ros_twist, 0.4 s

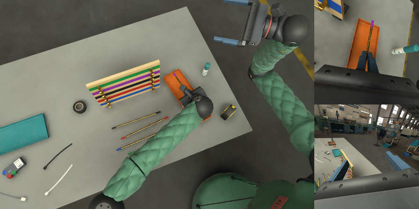R 641 -377 490, 95 30 -12, 32 -87 38, 110. L 654 -285 66, 49 -41 -77, -41 -89 21, 7. Camera 532 127 1063, 19 -27 -94, -82 -57 -1

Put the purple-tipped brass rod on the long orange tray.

right_twist: {linear: {x: 0.000, y: -0.001, z: 0.000}, angular: {x: 0.00, y: 0.00, z: 0.00}}
right_gripper: {position: 0.110}
left_twist: {linear: {x: 0.000, y: -0.004, z: -0.032}, angular: {x: 0.16, y: -0.07, z: 0.01}}
left_gripper: {position: 0.000}
